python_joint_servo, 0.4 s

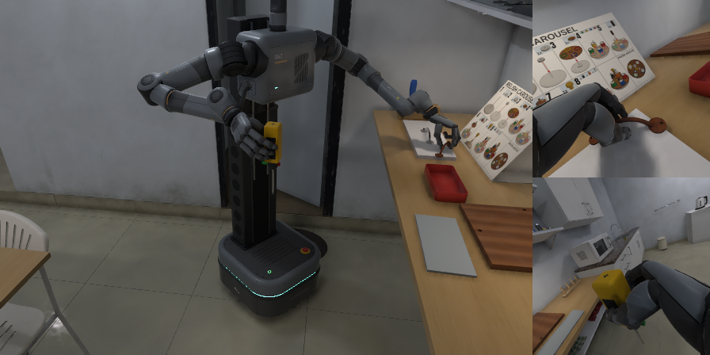R joints -49 57 24 143 12 -31 121, 473 -380 266, 71 51 -49, 61 -79 7, 36, tips 23 18 124, 26 71 125, 6 70 124, -14 68 121. L joints -12 67 -13 101 24 -24 69, 564 481 42, 32 -18 -93, -89 -40 -23, 16, tips 17 -30 123, 25 -62 125, 6 -63 124, -13 -40 67. Torso joints 679. Base. Camera 1212 -1020 702, -67 56 -48, 64 77 -1
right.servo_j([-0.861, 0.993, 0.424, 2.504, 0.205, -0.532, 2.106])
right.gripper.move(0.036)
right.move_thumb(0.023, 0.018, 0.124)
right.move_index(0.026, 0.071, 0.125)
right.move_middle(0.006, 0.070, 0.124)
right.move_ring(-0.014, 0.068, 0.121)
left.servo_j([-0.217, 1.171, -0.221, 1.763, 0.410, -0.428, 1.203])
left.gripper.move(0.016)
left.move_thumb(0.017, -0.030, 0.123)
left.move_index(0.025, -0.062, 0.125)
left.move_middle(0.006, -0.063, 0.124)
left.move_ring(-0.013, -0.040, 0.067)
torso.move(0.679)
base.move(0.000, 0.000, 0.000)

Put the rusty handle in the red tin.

right.servo_j([-0.864, 0.993, 0.427, 2.506, 0.207, -0.533, 2.106])
right.gripper.move(0.021)
right.move_thumb(0.025, 0.049, 0.116)
right.move_index(0.024, 0.054, 0.121)
right.move_middle(0.006, 0.061, 0.121)
right.move_ring(-0.014, 0.065, 0.120)
left.servo_j([-0.219, 1.172, -0.219, 1.764, 0.410, -0.426, 1.203])
left.gripper.move(0.002)
left.move_thumb(0.017, -0.037, 0.123)
left.move_index(0.024, -0.054, 0.125)
left.move_middle(0.006, -0.055, 0.124)
left.move_ring(-0.013, -0.041, 0.067)
